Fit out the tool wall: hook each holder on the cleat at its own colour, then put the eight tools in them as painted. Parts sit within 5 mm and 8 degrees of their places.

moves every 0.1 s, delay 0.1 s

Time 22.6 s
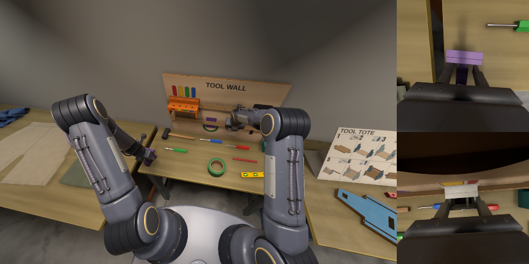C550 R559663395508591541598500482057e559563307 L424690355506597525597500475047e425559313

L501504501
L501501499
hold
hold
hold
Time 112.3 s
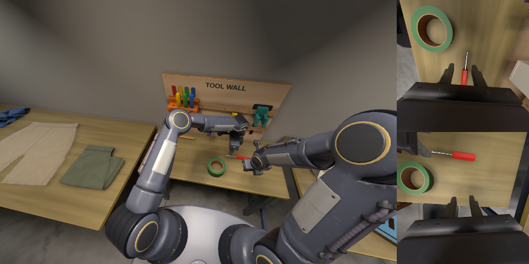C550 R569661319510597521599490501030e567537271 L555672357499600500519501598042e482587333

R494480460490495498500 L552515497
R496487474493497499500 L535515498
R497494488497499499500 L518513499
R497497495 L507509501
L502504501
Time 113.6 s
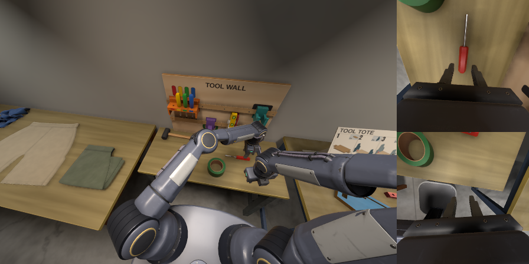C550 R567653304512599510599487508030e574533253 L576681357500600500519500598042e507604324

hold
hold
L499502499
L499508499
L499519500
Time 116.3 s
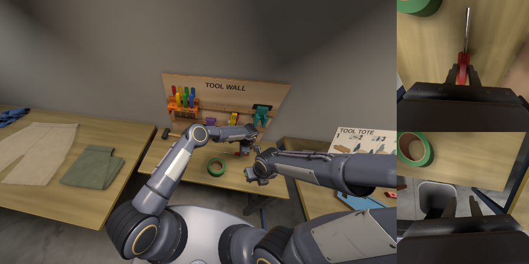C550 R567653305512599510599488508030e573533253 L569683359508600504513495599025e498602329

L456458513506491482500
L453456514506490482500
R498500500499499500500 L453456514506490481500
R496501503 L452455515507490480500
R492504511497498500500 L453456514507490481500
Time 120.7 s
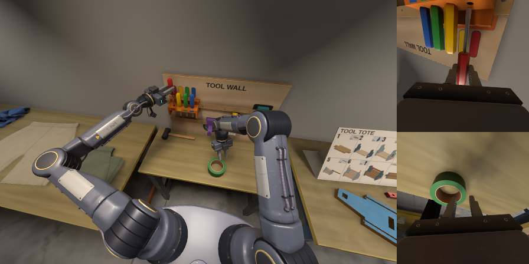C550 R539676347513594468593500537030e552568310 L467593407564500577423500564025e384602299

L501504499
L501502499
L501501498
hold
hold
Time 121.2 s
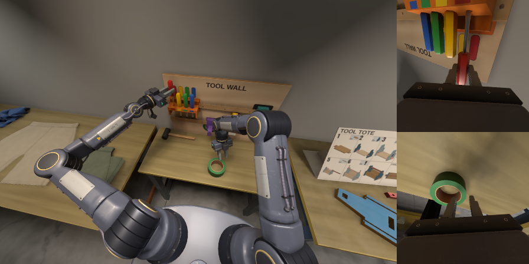C550 R539676347513594468593500537030e552568310 L467596407564500577423500564025e384604299

hold
R501503498500500500506 L501501499
R502508496 L501504499
R504518492 L501511499
R505526490 L501516499
R505526490 L501519499
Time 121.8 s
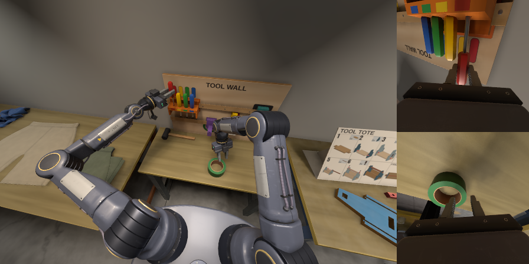C550 R540678346513594468593500537036e552570311 L467597407564500577423500564025e384606299

R504521492 L501520499
R503512495 L501519499
R502506497 L500517499
L501512499
R500500499 L501509499
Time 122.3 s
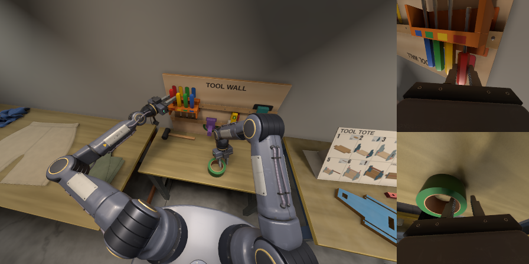C550 R542690342513594468593500537036e552574314 L467609407564500577423500564025e383616299

R500499499 L501505499
hold
L501500498
hold
hold
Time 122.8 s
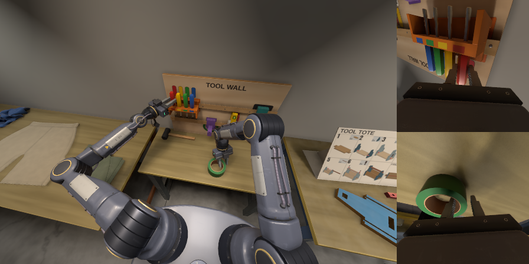C550 R542690342513594468593500537036e552574314 L467612407564500577423500564025e384619299

hold
R501499499500500501464 L501498499501500500510
L501498499501500500504
L501499499
hold
hold
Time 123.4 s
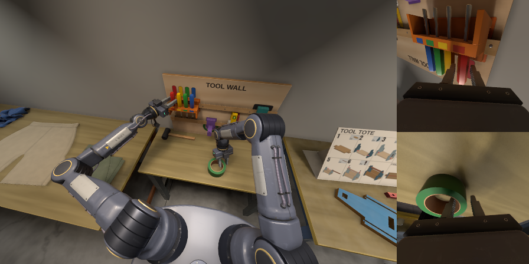C550 R542690342512594468593501537036e552574314 L467612407564499577423499564035e384620299

hold
hold
hold
L500499498
R500498499 L500499497
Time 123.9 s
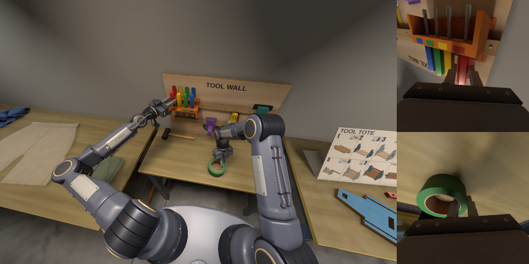C550 R542690342512594468593500537018e552574314 L467612407564499577423499564029e384620299

R500493499501500500500 L498499495
R500487500502501500500 L494499490
R499482503506502501500 L489499483500501500500
R496480506512503502500 L486500474499501501500e489507476
R494481511519505502500 L483507471498503504500e489508473
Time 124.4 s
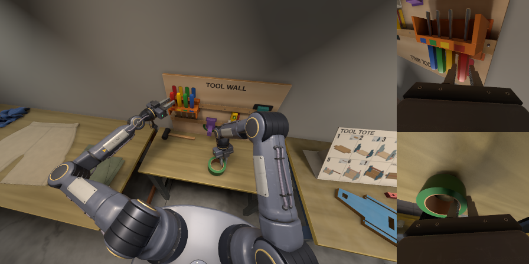C550 R541686343512595470593499536018e552570311 L465613404564499577423499564029e381622295

R493484515526507503500 L483516473497507509500
R492487518530508503500 L485527483495511516500
R491488519531509503500 L487537494493515522500
R491489519531509504500 L487543500491518525500
R491490518531508504500 L487545502490519526500
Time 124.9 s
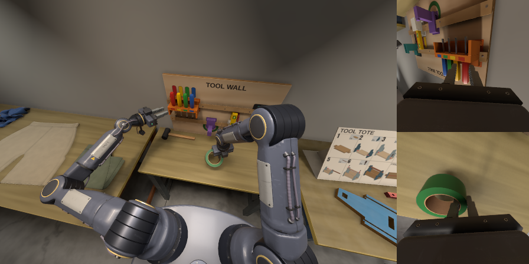C550 R537677352507598518598489519018e546555299 L455624394573521565436489576029e378627287

R491490517531508503500 L487544502490519526500
R491488518532509503500 L485545502490519527500
R493487518532509503500 L484544502490518527500
R494486517532509503500e421557470 L484543503491518527500
R494486517531508502500e434564471 L484543506491518527500
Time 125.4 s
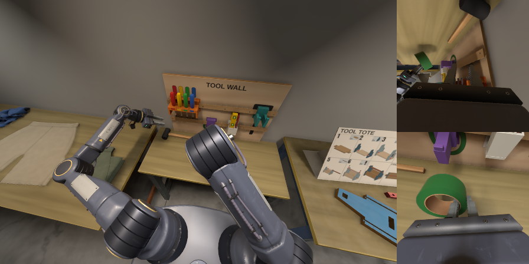C550 R532672362508573568600491497018e505564284 L447649395569565531475482595029e386619302

R495488516528507502500e448567473 L484541512491518526500
R497491516523506502500e465560480 L486538519491516524500
R500496515515504501500e482542491 L490535524493514521500
R501499514508502501500e493525500 L496530523495510516500
R502501512 L500523515497506510500
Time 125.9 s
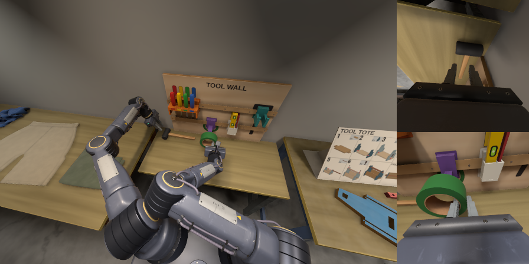C550 R530667371517536592598499482018e481594273 L439671404538592500512495599029e408615326

R503502509 L502516508499503506500
R502501505 L502509502
L502503500
hold
hold
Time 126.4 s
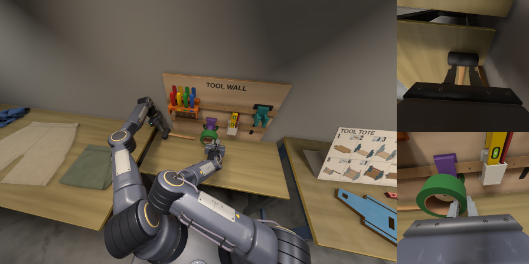C550 R531668375517534592598500482018e481597275 L439679408528596495518499598029e420617333

hold
R501499502 L501500499500500500540
R501499505 L501500498500500500540
R502499511501500500500 L502501498500500500540
R503499517 L501501499500500500540
R504500521 L502502499500500500540
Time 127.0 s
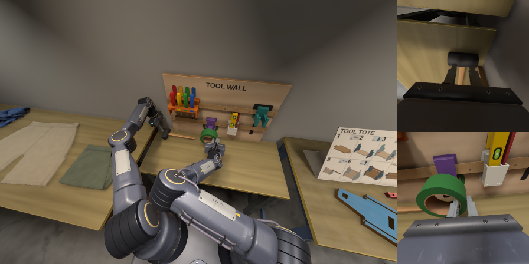C550 R531668378517534592598500482018e482598278 L439679409529596495518499598034e420618333

R505499522 L502503498500500500540
R505499522 L502503498500500500540
R504499521 L502503498500500500536
R503502515 L502503498
R502505508 L501503498
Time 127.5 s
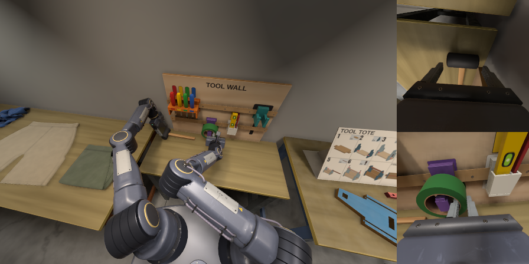C550 R533668390517534593598500482018e487599286 L440681408529596495518500598094e420619333

R501507502 L501503498
R501507500 L502503498
R501505499 L502503498
R501503499 L502503498
L502503498
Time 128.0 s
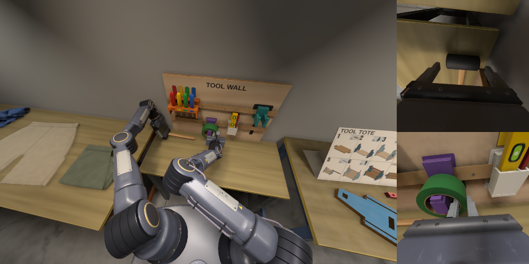C550 R533672393517534593598500482018e488603289 L440684408529596495518500598109e420620333

L503504498
L504509498
L505514498
L505516498
L505514498
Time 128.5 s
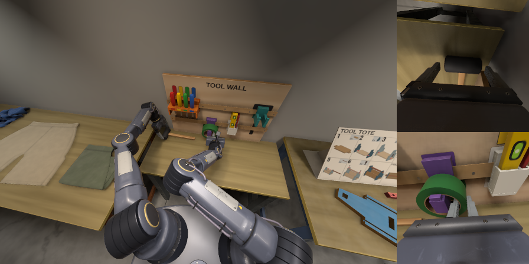C550 R533672393517534593598500482018e488603289 L442688408529596495518500598109e421623333

L504509498
L503503498
hold
hold
hold
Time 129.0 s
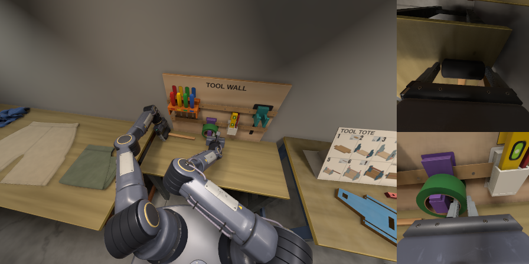C550 R533672393517534593598500482018e488603289 L443694408529596495518500598109e422625333

R500499499500500500512 L500499498500500500460
L501499498500500500460
R501499499 L501499499500500500460
hold
L501499499500500500460
L501499498500500500490
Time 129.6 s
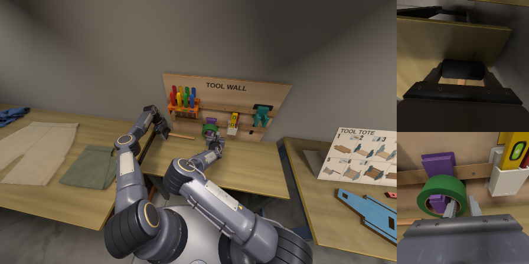C550 R533672393517534593598500482030e488603289 L443694408529596495518500598088e422625333

R500500498 L501498498500500500490
R500499497 L501497498500500500490
R500497494 L500493497
R499495489e496498494 L500487495
R498493479e493494488 L499483489
